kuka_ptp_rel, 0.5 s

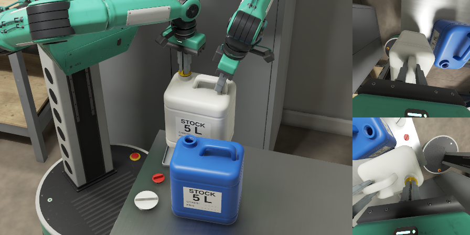R joints 122 1 -102 99 -59 76 -24, 436 122 318, 0 0 -100, -91 -41 0, 4. L joints 112 40 -104 98 123 -88 -89, 548 165 309, -23 -16 -96, 59 -81 -1, 22. Torso joints 642. Camera 1541 -654 1339, -62 41 -67, 58 82 -3

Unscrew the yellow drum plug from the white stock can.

R: PTP_REL {A1 -8.50, A2 1.16, A3 8.27, A4 -0.25, A5 -7.29, A6 8.27, A7 -60.50}
R: GRIP(0.0)
L: GRIP(0.0)
